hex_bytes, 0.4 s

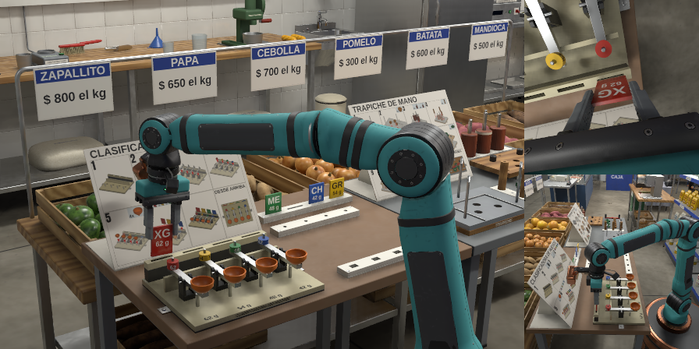R -224 639 1485, -6 100 -4, -83 -7 -56, 51. Camera 767, 0 32 95, 100 0 0

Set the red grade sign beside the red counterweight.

8017FF85C800800800A03
